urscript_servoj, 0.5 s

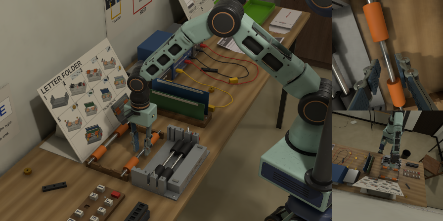R joints -23 48 6 91 -6 42 -75, 518 247 46, 0 0 -100, 96 27 0, 32. Torso joints 372. Base. Camera -442 1146 1150, 56 -59 -58, -73 -68 0
servoj([-0.3971, 0.8298, 0.0983, 1.5879, -0.1032, 0.7260, -1.3062])
rq_move(195)
set_torso([0.372])
set_base([0.000, 0.000, 0.0000])

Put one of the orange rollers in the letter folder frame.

servoj([-0.3981, 0.8471, 0.0969, 1.5878, -0.1066, 0.7056, -1.3037])
rq_move(255)
